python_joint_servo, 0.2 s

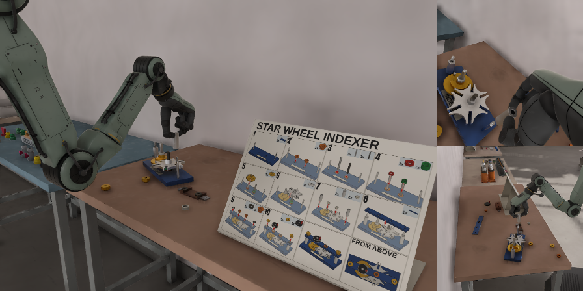R joints -21 10 126 2 -100 -2, 531 205 160, 0 0 -100, 91 42 0, 6, tips 22 37 128, 24 71 131, 8 54 76, -14 51 68. Torso joints 697. Base. Camera 107 -821 442, 47 84 -27, 87 -49 -1
arm.servo_j([-0.371, 0.181, 2.205, 0.039, -1.741, -0.038])
arm.gripper.move(0.006)
arm.move_thumb(0.022, 0.037, 0.128)
arm.move_index(0.024, 0.071, 0.131)
arm.move_middle(0.008, 0.054, 0.076)
arm.move_ring(-0.014, 0.051, 0.068)
torso.move(0.697)
base.move(0.000, 0.000, 0.000)

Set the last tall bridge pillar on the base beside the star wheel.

arm.servo_j([-0.371, 0.198, 2.218, 0.039, -1.772, -0.036])
arm.gripper.move(0.000)
arm.move_thumb(0.023, 0.043, 0.126)
arm.move_index(0.025, 0.065, 0.128)
arm.move_ring(-0.013, 0.051, 0.067)
torso.move(0.674)
